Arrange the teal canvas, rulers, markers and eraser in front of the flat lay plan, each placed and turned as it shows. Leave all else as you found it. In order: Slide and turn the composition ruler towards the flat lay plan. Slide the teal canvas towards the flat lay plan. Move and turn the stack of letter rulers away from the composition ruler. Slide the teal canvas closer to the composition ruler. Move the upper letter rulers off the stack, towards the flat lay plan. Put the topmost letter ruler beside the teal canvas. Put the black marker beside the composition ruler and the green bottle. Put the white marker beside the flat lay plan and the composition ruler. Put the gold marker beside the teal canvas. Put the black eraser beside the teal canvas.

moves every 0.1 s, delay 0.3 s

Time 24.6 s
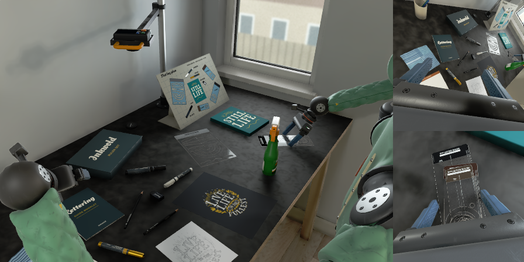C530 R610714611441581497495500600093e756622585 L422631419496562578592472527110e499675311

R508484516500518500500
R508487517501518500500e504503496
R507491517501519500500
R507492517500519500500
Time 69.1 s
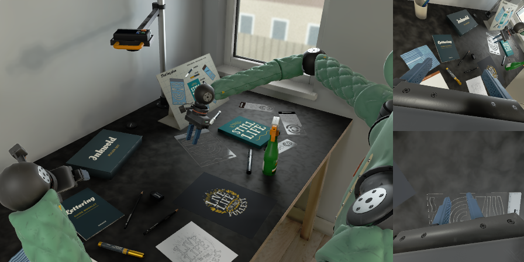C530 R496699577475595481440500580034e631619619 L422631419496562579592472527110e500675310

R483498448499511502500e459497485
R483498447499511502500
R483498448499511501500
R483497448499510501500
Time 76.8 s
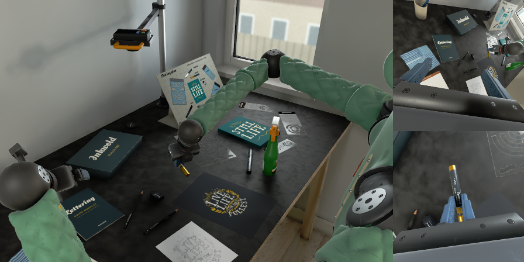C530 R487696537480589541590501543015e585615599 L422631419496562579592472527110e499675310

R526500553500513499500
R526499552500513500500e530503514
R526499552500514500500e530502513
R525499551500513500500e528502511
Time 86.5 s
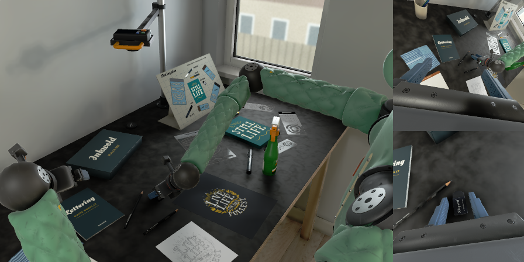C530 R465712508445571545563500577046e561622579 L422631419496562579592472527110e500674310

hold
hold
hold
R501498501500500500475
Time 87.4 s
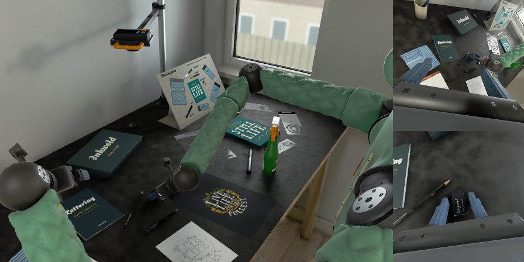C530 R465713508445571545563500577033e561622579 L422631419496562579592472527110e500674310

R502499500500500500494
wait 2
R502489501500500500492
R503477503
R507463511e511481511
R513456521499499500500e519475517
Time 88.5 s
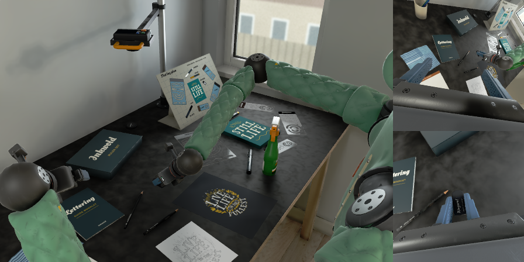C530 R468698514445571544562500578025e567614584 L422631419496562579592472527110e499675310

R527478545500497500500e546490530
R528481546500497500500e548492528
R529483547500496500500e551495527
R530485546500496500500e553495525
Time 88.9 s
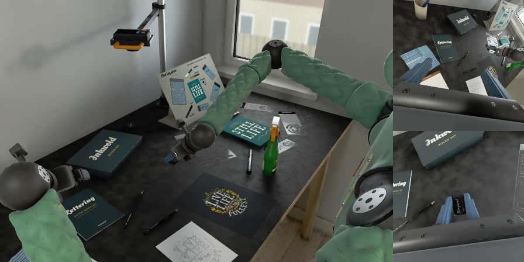C530 R478685531443571542559500581025e585605598 L422631419496562579592472527110e500674310

R531488546500496500500e553499522
R531491546500496500500e554503520
R531492546500495500500e555504517
R533494545500495500500e559505516
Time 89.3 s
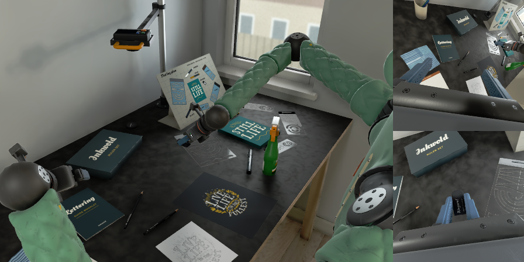C530 R490679551441571538555500584025e609601610 L422631419496562579592472527110e500675310

R534497545500495500500e559507513
R535498546500494500500e558510509
R535501544500494500500e558512507
R536502544500494500500e558513504
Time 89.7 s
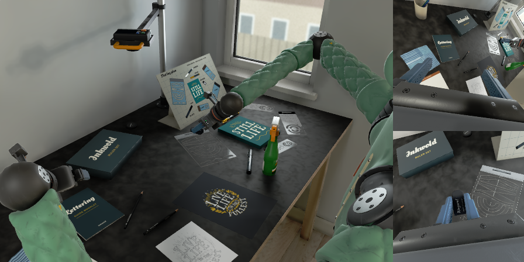C530 R503677571438571534548500588025e635602619 L422631419496562579592472527110e500675310

R537504543500494500500e557514501
R537507541500493500500e554515498
R537509541500493500500e552516496
R537510541500494500500
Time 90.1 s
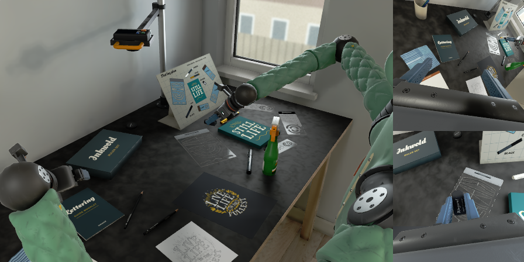C530 R518678589436571528540500592025e663606622 L422631419496562579592472527110e500675310

R538511540500494500500
R538513540500495500500
R537514539500495501500
R536515540500495500500
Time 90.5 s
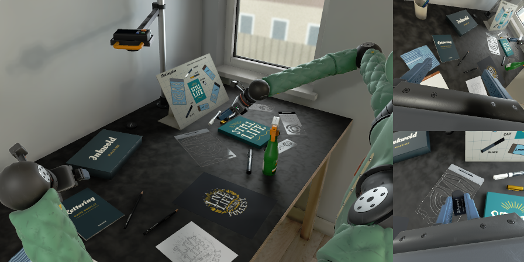C530 R533682607433571522531500595025e688613620 L422631419496562579592472527110e500675310

R536515539500496500500
R536515540501496500500
R535516539501496500500
R535516539500497500500
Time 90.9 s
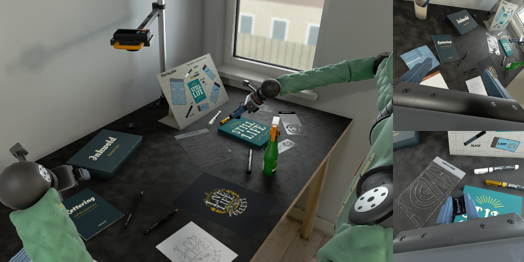C530 R548688624432571517524500597025e708622615 L423631419496562579592472527110e500675310

R535517540500497500500
R535519541500497500500
R534519540
R532520538501498500500
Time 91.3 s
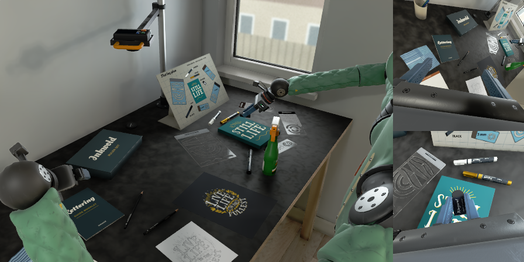C530 R563696641431571513519500598025e721627609 L422631419496562578592472527110e500675310

R527520533
R523519527
R514516516500499500500
R506513506
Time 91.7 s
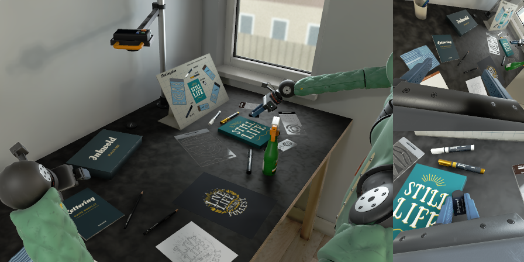C530 R577705658430571511515500599025e727629606 L423631419496562578592472527110e500675311

R501508500
R501504499
hold
hold
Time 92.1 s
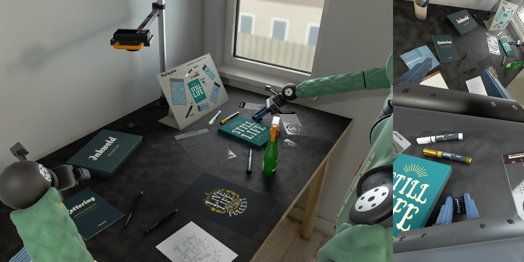C530 R582712664430571510514500599025e727629606 L423631419496562578592472527110e500675310

hold
hold
hold
R500498499500500500512
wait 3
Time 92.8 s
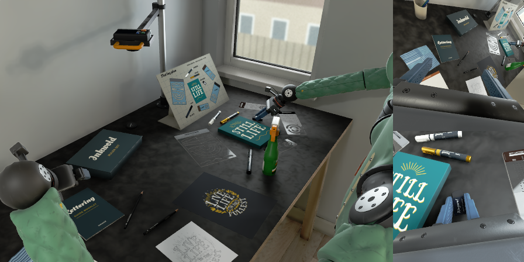C530 R582713664430571510514500599025e727629606 L423631419496562578592472527110e499675311

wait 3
R500498498
R499498497
hold
R500497498
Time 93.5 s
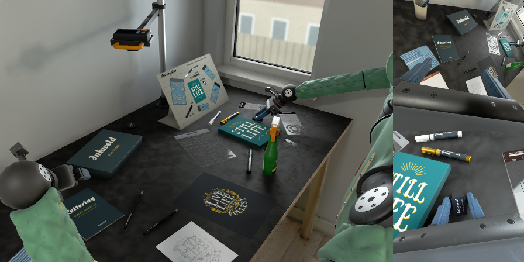C530 R582713664430571510514500599037e727629606 L423631419496562578592472527110e499675311

hold
hold
R502485498
R503470498500500500512
R507457498
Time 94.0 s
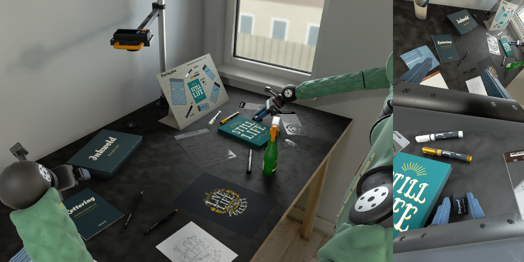C530 R581713664430571510514500599037e727629606 L422631419496562578592472527110e499675311

R511450497500500500533e514505491
R515446497e517508489
R517448496500500500528e516508489
R518453496
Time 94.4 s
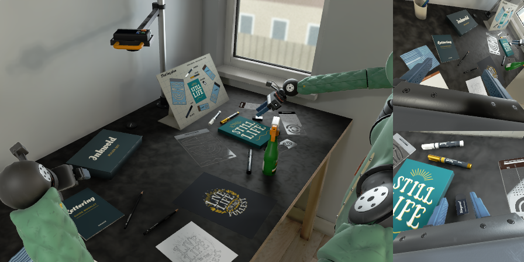C530 R583703664430571510514500599049e731630604 L423631419496562578592472527110e500675310

R516460496500500500515
R513470497
R509479497
R505488498
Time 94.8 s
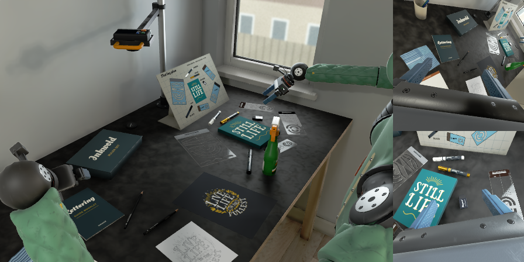C530 R590682663430571510515500599098e740633598 L423631419496562578592472527110e499675311

hold
hold
R500498498
hold
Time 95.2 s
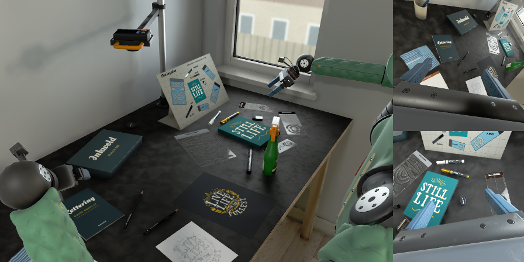C530 R594673662430571510515500599110e743634595 L423631419496562578592472527110e499675311

hold
hold
hold
hold
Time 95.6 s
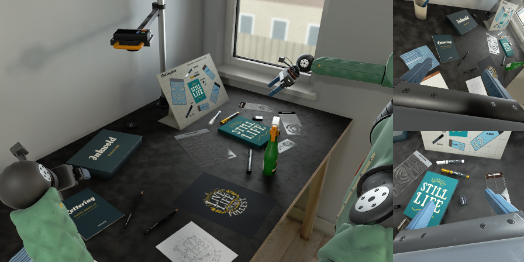C530 R594673662430571510515500599110e743634595 L422631419496562578592472527110e499675311

hold
hold
hold
hold
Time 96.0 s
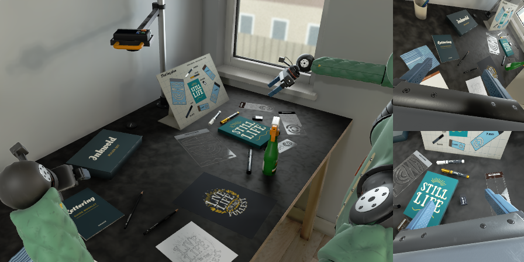C530 R594673662430571510515500599110e743634595 L423631419496562578592472527110e499675311

done
